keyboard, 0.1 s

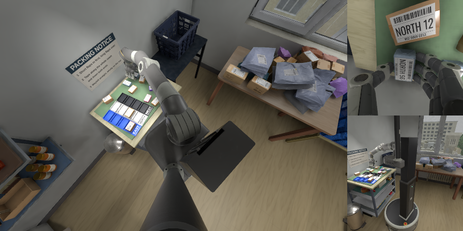R -394 934 807, -10 98 16, -42 10 -90, 47, tips 0 -38 176, 30 33 179, 0 33 179, -30 32 179. Base. Camera 982, 0 93 36, 100 0 0

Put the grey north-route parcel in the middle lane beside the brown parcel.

> r1 x16 thumb 0 2 0 middle 0 -1 0
